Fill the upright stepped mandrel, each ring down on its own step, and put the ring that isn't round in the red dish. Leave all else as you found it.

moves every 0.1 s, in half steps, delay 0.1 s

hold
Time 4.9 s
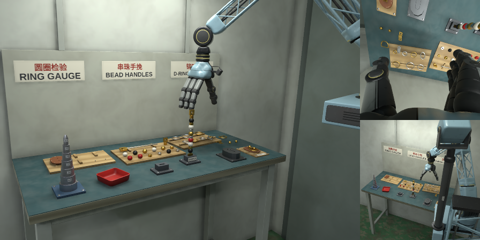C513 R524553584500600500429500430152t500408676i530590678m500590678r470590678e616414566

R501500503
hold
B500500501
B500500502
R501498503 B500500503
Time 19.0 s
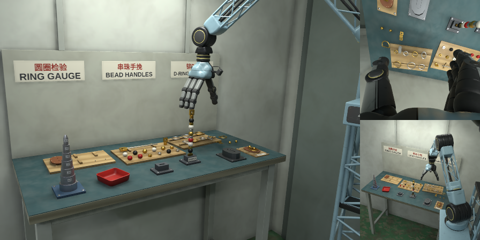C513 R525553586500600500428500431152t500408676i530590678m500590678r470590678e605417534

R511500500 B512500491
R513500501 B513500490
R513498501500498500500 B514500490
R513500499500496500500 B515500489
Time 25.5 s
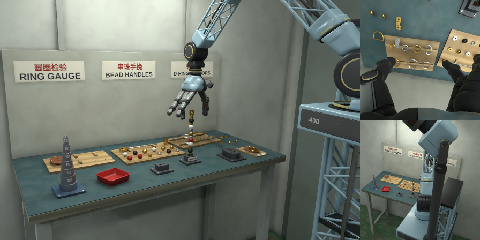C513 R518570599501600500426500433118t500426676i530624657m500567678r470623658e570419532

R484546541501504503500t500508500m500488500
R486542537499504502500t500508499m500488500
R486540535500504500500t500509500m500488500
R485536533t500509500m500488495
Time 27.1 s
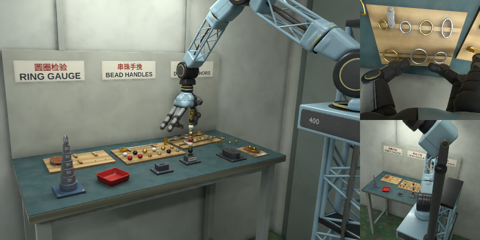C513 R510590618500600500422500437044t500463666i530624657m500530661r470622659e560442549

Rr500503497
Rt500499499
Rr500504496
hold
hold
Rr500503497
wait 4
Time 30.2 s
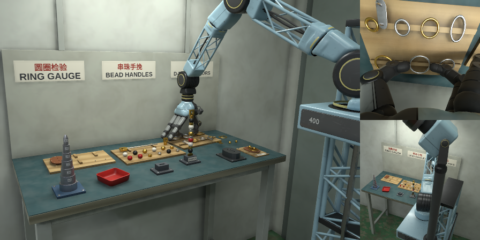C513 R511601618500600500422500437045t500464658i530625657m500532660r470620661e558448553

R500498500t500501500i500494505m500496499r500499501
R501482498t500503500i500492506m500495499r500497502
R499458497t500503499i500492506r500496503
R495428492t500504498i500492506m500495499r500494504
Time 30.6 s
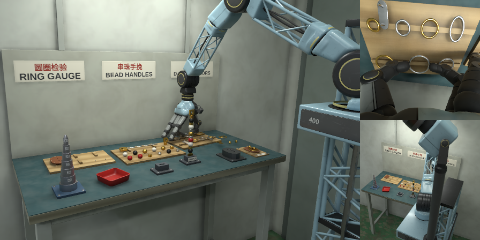C513 R511599618500600500422500437045t500464659i530617663m500531660r470616665e558448553

R491406486502500501500i500492505r500492505e514442458
R484394475i500492505r500493505e514434447
R478392462503500503500i500492505m500494498r500492505e517430440
R467398447503500503500i500492505r500493504
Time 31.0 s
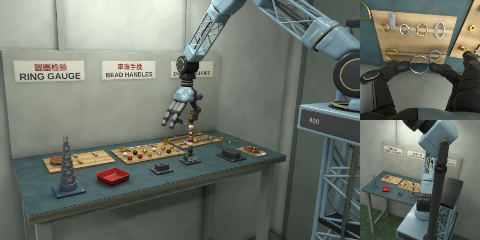C513 R509581614499600501422500437044t500464659i530607670m500532660r470608670e561437545

R460408436505500504500i500492505r500497501
R452420424506500502500i500494503r500498501
R449434416505500504500r500497502
R443448408505500504500i500498501r500495502
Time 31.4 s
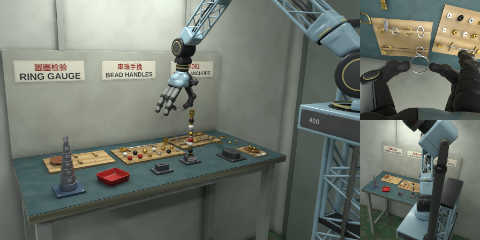C513 R500563601496600505422500437044t500464659i530599675m500532660r470603673e564424531

R441458402505500504500i500497501r500497501
R438468399505500504500
R438474399505500504500r500497501
R438482399505500504500
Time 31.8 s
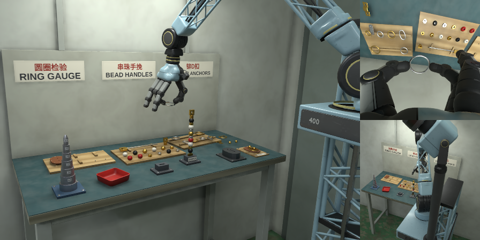C513 R488555582493599509422500437044t500464659i530595676m500532660r470599675e563417517

R438488399507500505500
R436494398507500505500
R437496397507500505500
R437496397504500506500
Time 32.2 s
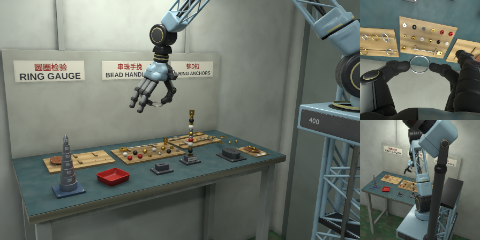C513 R475552561490599513422500438044t500464659i530595676m500532660r470596676e560414504

R437496397506500507500
R438496399507500505500
R437498397507500505500
R436496398507500505500e477512427
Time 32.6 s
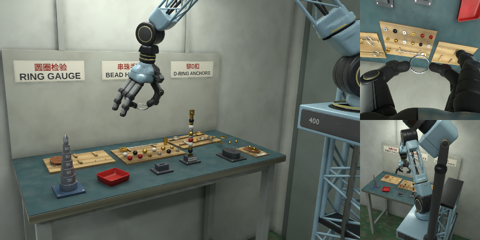C513 R462552541486598517422500438044t500464659i530595676m500532660r470595676e556415491

R436496398506498507500e477516427
R437496397506498507500
R437498397507500505500
R436498398507500505500
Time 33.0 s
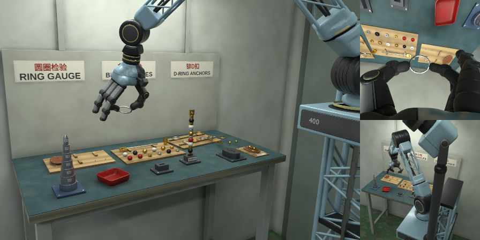C513 R449551520482596521422500437044t500464659i530595676m500532660r470595676e552418476

R437498397507500505500
R439498397506500507500
R436500398506500507500
R436502398
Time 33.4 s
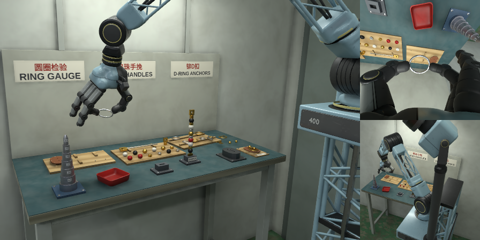C513 R436550500479594526422500438044t500464659i530595676m500532660r470595676e547423462

R436504398505500504500
R440504404505500504500
R446506413
R454508429501498503500
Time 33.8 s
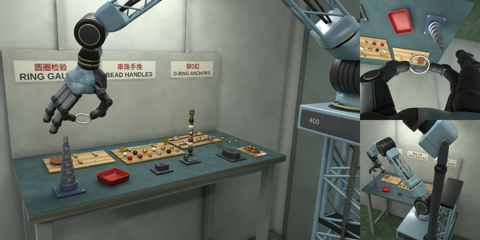C513 R424551480478593529422500438044t500464659i530595676m500532660r470595676e542432450

R465512446
R478514464
R487512478
R495508492
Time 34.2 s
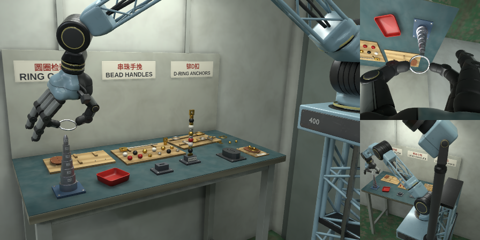C513 R417554470477593529422500437044t500464659i530595676m500532660r470595676e538439445

R499502497
hold
hold
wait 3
R497516501
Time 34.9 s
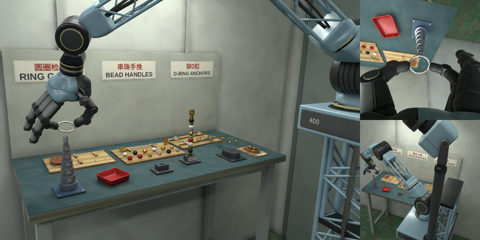C513 R417554469476593529422500437044t500464659i530595676m500532660r470595676e537440445

R497536503
R495564502499502497500
R495578502
R497584503496500499500
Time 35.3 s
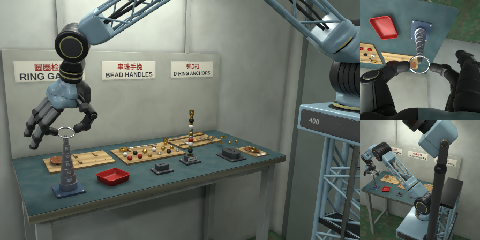C513 R416561469477593529422500437044t500464659i530595676m500532660r470595676e535443444

R499582502496498499500
R502570501496500499500
R501556498496500499500
R501538498
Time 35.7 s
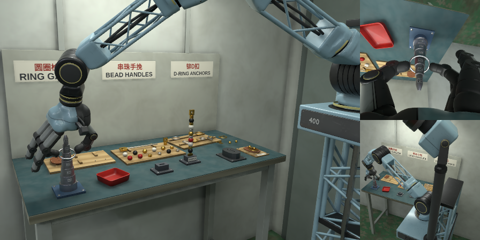C513 R416577470479594527422500438044t500464659i530595676m500532660r470595676e529452445

R502524501
hold
R500504500
hold
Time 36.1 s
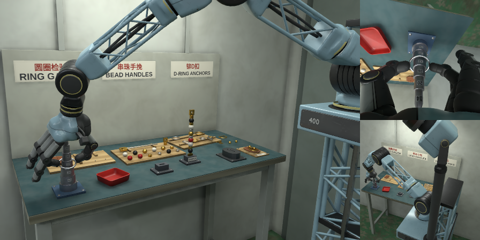C513 R416583469479594526422500438044t500464659i530595676m500532660r470595676e527455446

hold
hold
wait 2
R501502498
R501506498
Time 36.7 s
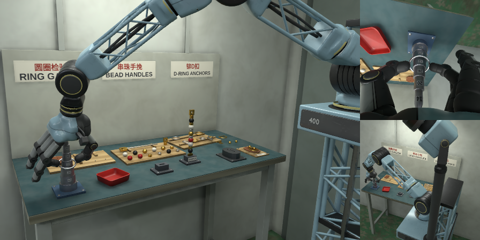C513 R416583469479594526422500438044t500464659i530595676m500532660r470595676e527455446

R501510498
R499512502
R499510504
R499510504
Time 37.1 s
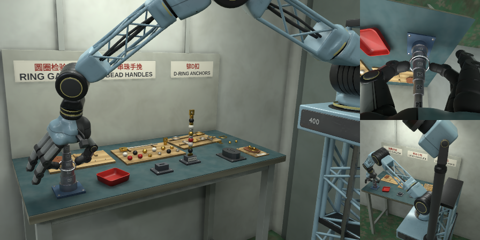C513 R416585469479594526422500438044t500464659i530595676m500532660r470595676e527456446

R499510502
R500512500502500501500
R500514500506500502500
R501514498507500505500
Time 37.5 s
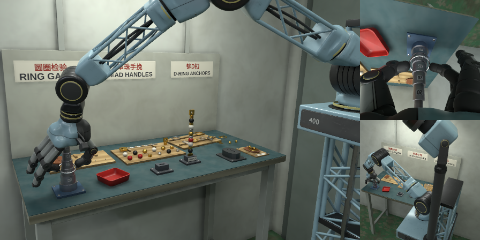C513 R415587470479594526422500438044t500464659i530595676m500532660r470595676e526457446

R503512499507500505500
R503508499
R504504495
R504504495502500501500
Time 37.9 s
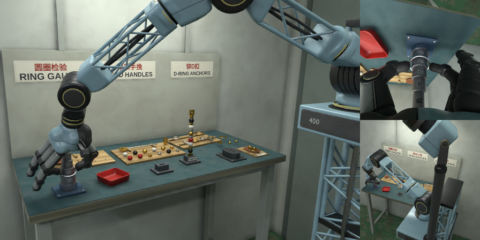C513 R416590469476593530422500438044t500464659i530595676m500532660r470595676e527459442

R503506497503500503500
R501510498505500504500
R500512500505500504500
R497510503507500505500
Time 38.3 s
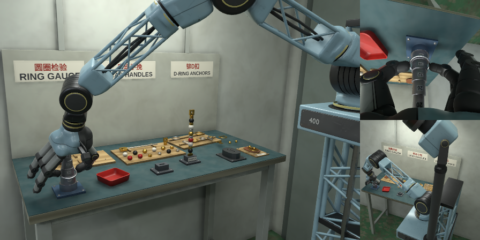C513 R416591469475591532422500438044t500464659i530595676m500532660r470595676e527460439

R496510505507500505500e504514474
R496510505507500505500e503514475
R499510504e500512483
R499510504501500503500
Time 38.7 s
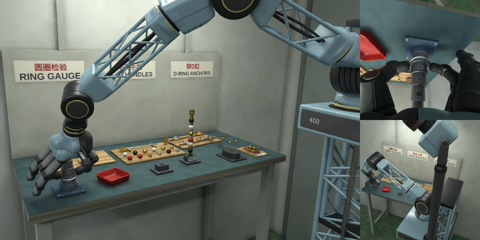C513 R415593470472589535422500438044t500464658i530595676m500532660r470595676e527463435

R499510504
R499514502
R500502500
R499500502
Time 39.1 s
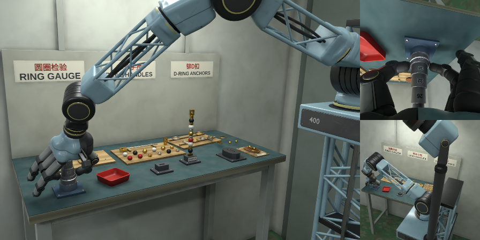C513 R415594470471589536422500438045t500464657i530595676m500532659r470595676e527463433

hold
hold
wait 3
R499502504505500504500
R499504504512500509500
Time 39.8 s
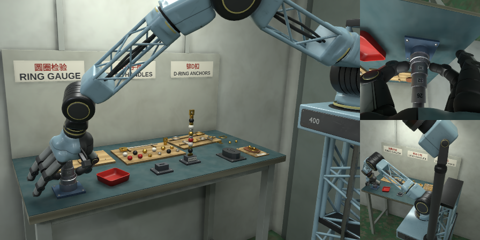C513 R415593470471589536422500438044t500464658i530595676m500532660r470595676e528463434

R501506503517500513500
R502506501517500513500
R502504501
R502500501497500497500
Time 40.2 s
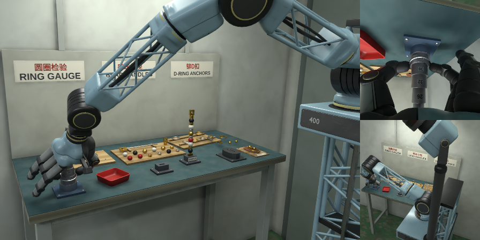C513 R415593470464582544422500438044t500464658i530595676m500532660r470595676e531466424

R499498502489500489500
R499496504483500487500
R499496502486500491500
hold
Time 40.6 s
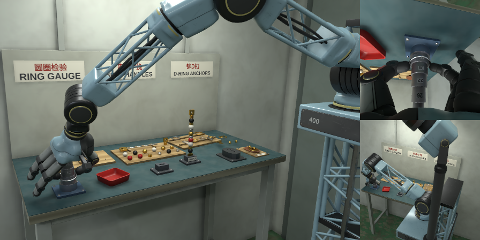C513 R415593470470587538422500438044t500464658i530595676m500532660r470595676e529464429

hold
hold
hold
hold
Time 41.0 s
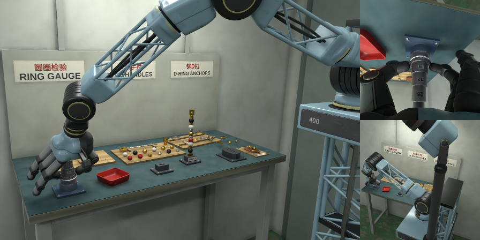C513 R415593470471588536422500438044t500464658i530595676m500532660r470595676e528463433

R500498500497500497500
R499498502495500496500
R499498502495500496500
R497500501495500496500
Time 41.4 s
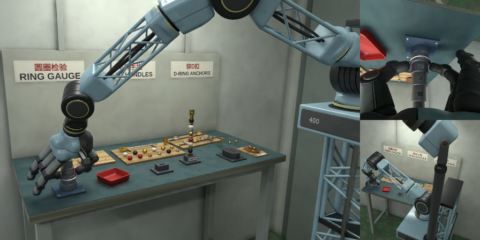C513 R415593470472590535422500438044t500464658i530595676m500532660r470595676e527462435

R497502501
R499506502
R501510503498500499500
R499512502
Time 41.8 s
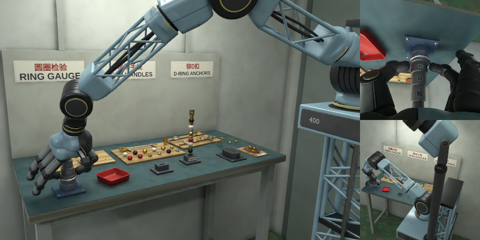C513 R415593470473590533422500438044t500464658i530595676m500532660r470595676e527462437

R500500500500500500500
R499500502
R499500502498500499500
hold
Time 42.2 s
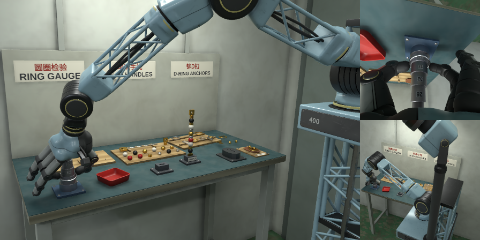C513 R415593470473590534422500438044t500464658i530595676m500531660r470595676e527463436

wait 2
Rt500503499i500499500m500496499
Rt500501500m500498500
Rt500500501i500501500m500501500
Ri500501500
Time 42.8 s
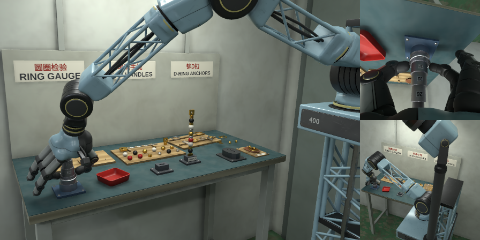C513 R415593470473590533422500438044t500464658i530594676m500531660r470595676e527462437

Rt500499501
Rt500499502m500502500
Rt500498503m500502500
hold
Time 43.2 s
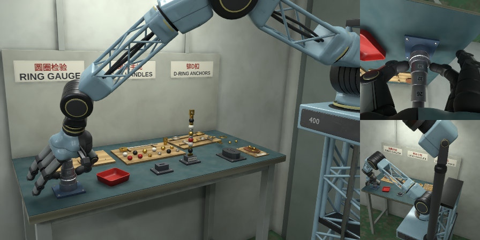C513 R415593470473590534422500438047t500463660i530596676m500533660r470595676e527462437

hold
R503502497502500501500
R509502493505500504500
R515506484508500507500i500505497m500501501r500505497
R516506480512500509500i500507497r500507497
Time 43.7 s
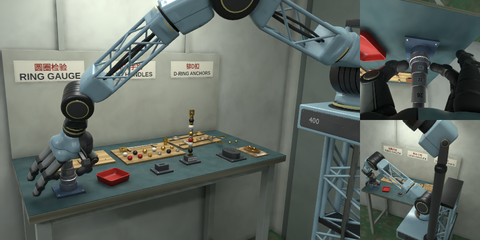C513 R416594470472589535422500438049t500461662i530596676m500534660r470595676e527463434

R517512479510500508500t500500499i500516491m500502502r500515492
R516512480509500505500t500501498i500516490r500516490
R510508491505500504500i500516489r500516489
R504504495t500500499i500514489r500514490
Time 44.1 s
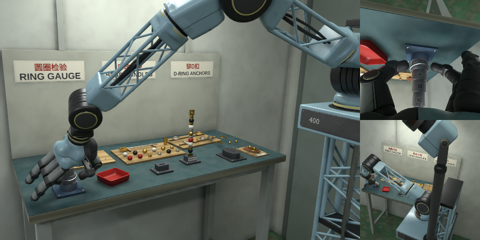C513 R419595466467585541422500438051t500462661i530609669m500536662r470608669e531465424

Ri500510492
Ri500507495r500507495
Ri500504497
R500502494499500497500r500502498
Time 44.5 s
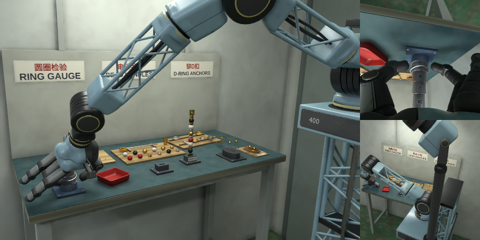C513 R419596465467585541422500438051t500462660i530623658m500536662r470623659e532465422

R498504478492500493500
R490508464485500488500r500502498
R477508459480500486500
R471508463480500484500r500504496
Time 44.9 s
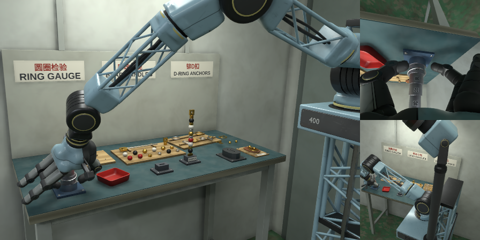C513 R419597461470588537422500438051t500462660i530624657m500536662r470622660e530465426

R473506475485500488500
R482502487491500495500
R491502495
Rr500504496
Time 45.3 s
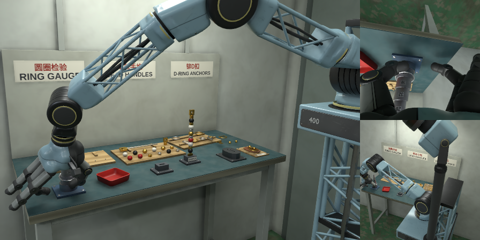C513 R414598456478593529422500438051t500462660i530625657m500536662r470622659e525468435

hold
hold
hold
R497500501
R497500503
